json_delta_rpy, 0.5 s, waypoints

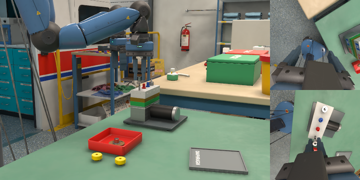R 481 -96 175, 0 0 -100, 100 -8 0, 17. L 414 169 179, 3 0 -100, 31 -95 1, 94. Base. Camera 386 -1166 347, 7 98 -20, 100 -7 0

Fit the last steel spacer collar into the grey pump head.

{"right": {"position": {"x": 1.6, "y": 0.2, "z": -4.5}, "grip": 0.09}, "left": {"position": {"x": 0.3, "y": 0.2, "z": -0.2}}, "base": {"forward": 0.1, "left": 0.0, "turn_left": 0.0}}
